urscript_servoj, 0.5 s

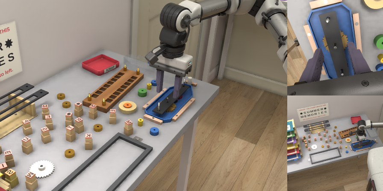R joints 41 107 -79 124 -70 89 -16, 586 161 64, 0 1 -100, 98 19 0, 44. Torso joints 486. Camera 60 888 602, 55 -65 -53, -74 -67 5
servoj([0.7086, 1.8701, -1.3752, 2.1679, -1.2159, 1.5526, -0.2772])
rq_move(154)
set_torso([0.486])

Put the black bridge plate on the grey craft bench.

servoj([0.7116, 1.8535, -1.4118, 2.1858, -1.2500, 1.5317, -0.2731])
